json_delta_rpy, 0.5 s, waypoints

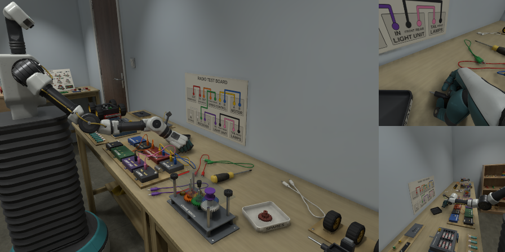R 646 -474 -1, 46 23 -86, 45 -89 1, 8, tips 18 30 107, 18 64 108, 6 44 74, -10 40 66, -21 39 59. Base. Camera -31 -1528 533, 53 79 -31, 83 -56 -3

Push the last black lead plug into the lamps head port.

{"arm": {"position": {"x": 0.0, "y": -0.3, "z": -4.1}, "grip": 0.00, "thumb": {"thumb_x": 0.3, "thumb_y": 5.4, "thumb_z": -1.1}, "index": {"index_x": 1.4, "index_y": -8.5, "index_z": -0.8}, "middle": {"middle_x": 0.0, "middle_y": 0.2, "middle_z": -0.6}, "ring": {"ring_x": -0.1, "ring_y": -0.1, "ring_z": 0.0}, "little": {"little_x": 0.3, "little_y": 0.0, "little_z": 0.0}}}
